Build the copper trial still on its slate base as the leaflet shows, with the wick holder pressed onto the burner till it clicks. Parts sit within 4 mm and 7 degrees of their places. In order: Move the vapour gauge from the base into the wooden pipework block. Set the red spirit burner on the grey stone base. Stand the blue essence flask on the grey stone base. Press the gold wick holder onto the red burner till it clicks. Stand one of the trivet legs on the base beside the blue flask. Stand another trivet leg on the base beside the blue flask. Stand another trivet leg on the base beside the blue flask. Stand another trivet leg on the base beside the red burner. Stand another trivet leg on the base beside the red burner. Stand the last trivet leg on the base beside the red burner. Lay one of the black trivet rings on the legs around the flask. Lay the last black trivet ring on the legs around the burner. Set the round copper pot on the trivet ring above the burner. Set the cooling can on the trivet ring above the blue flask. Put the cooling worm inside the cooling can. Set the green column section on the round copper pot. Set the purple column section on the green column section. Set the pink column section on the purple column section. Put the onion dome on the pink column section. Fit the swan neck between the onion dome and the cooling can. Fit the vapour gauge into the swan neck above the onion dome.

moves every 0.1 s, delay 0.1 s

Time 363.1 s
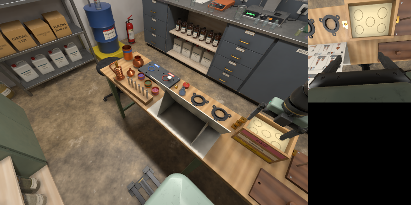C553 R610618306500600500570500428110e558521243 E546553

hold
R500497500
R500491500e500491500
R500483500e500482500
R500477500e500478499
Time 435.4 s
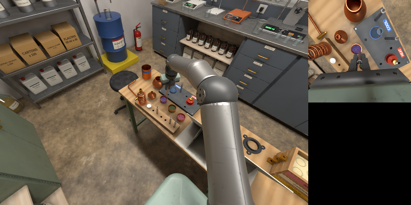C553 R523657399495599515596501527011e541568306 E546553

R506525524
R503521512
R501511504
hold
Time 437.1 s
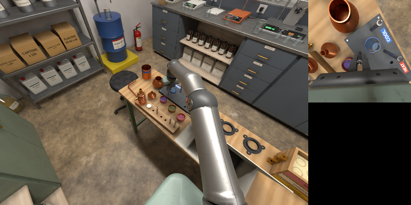C553 R526673410496599516597500525011e541589314 E546553

R500504500
hold
hold
R500502500500500500510
hold
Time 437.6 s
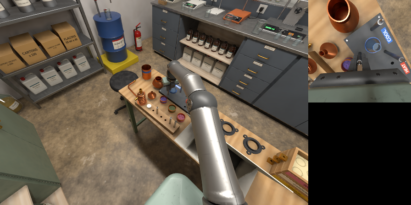C553 R526674410495599516597500525011e541590315 E546553

R500501500
hold
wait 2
R500489500
R500477500
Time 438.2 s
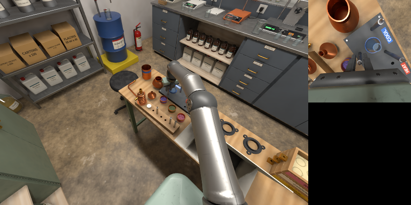C553 R526674410495599516597500525021e541590315 E546553

R500469500
R499469498
R496473491
R491480482
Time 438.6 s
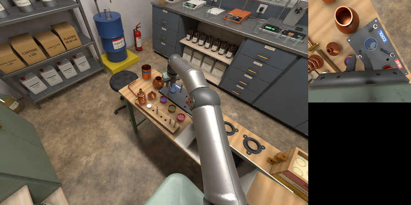C553 R526662410495598517597500525021e541583313 E546553

R486485471
R482489462500499500505
R480492457
R479495456500499500500
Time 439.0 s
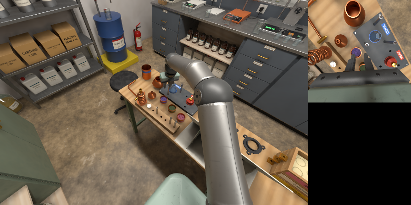C553 R520655398495598517597500526026e540565305 E546553

R479497456499498500500
R479499456
R479503457500499500500
R481506460e486480480
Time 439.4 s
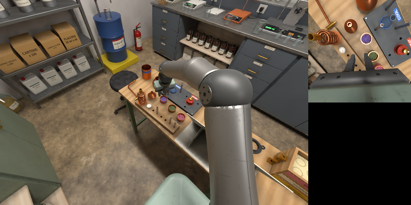C553 R511653379495598517596500528026e536550294 E546553

R487509471e488489487
R492511482e494497495
R496508491
hold
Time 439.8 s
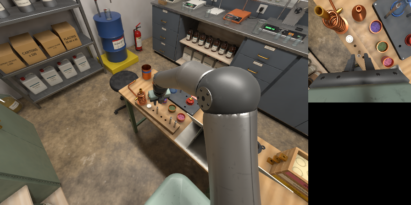C553 R505657365495598517596500528026e532544287 E546553

hold
hold
R501510501499499500500
R501519501
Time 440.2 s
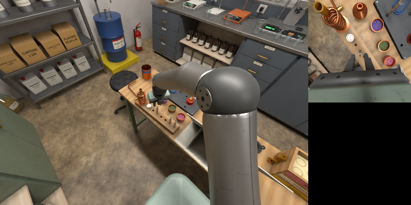C553 R504658365495598517596500528026e532544287 E546553

R501524501
R500524500
R500521500
R500516500
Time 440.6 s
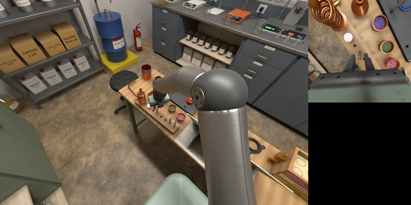C553 R505667365495599516596500529026e531549292 E546553

R500511500
R500509500
hold
hold
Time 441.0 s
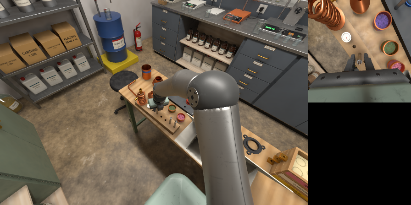C553 R505673365495599516596500529026e530552294 E546553

R501500500500500499474
hold
R500500500
hold
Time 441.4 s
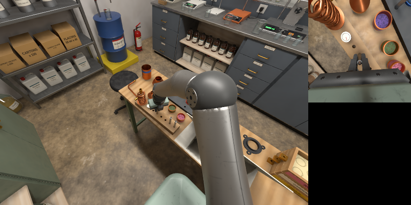C553 R505673365496599516596499529011e530552294 E546553

hold
hold
R500489500
R501477500
R503473502
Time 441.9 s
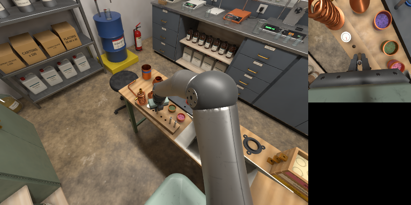C553 R505672365496599516596499529011e530551293 E546553

R507476506
R519481515
R529487522
R537493527
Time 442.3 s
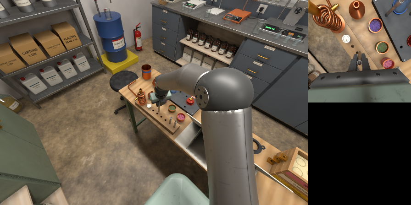C553 R511660369496599516596499529011e536548292 E546553

R540496530500501500500
R541499531
R541501531500501500500
R541502530
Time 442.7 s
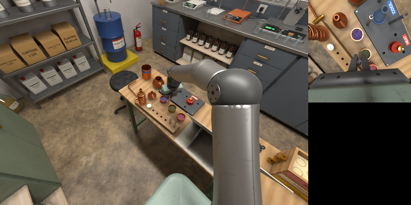C553 R526659381496599516596500528011e543553296 E546553

R541503530500501500500
R541505530
R540507530501501500500
R539510529501502499500
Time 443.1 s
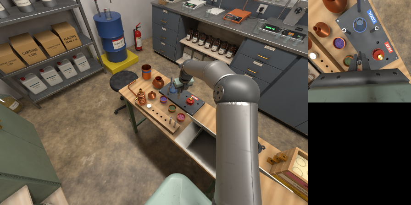C553 R544661394496599515596500527011e552563303 E546553

R536512527
R526514519
R516515511
R506509505
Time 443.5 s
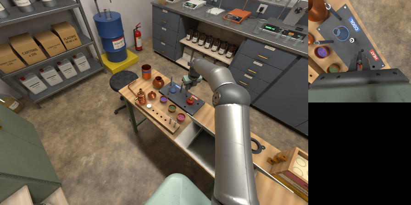C553 R559666405497599516597499525011e558578310 E546553

hold
hold
hold
R500501500
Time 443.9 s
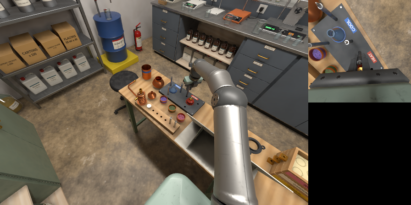C553 R561668406497599516597499525011e559581311 E546553

R500502499500500501500
R500504499
R500505499
R499505499
